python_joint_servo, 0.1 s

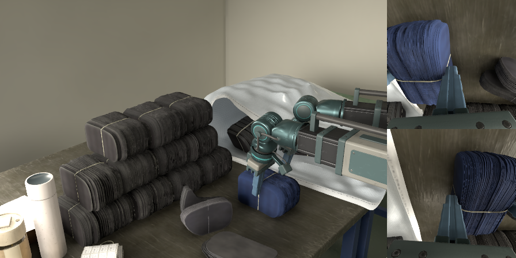R joints -20 40 60 3 -75 19, 573 32 74, 22 13 -97, -3 99 13, 0. L joints 2 35 35 9 -77 -4, 576 150 75, 23 -14 -96, 3 99 -14, 0. Torso joints 565. Camera -69 1018 737, 66 -64 -39, -70 -71 -3
right.servo_j([-0.349, 0.040, 0.060, 0.048, -1.313, 0.328])
right.gripper.move(0.000)
left.servo_j([0.029, 0.035, 0.035, 0.154, -1.342, -0.064])
left.gripper.move(0.000)
torso.move(0.565)

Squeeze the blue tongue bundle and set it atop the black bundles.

right.servo_j([-0.355, 0.040, 0.060, 0.098, -1.296, 0.319])
right.gripper.move(0.001)
left.servo_j([0.021, 0.035, 0.035, 0.200, -1.344, -0.064])
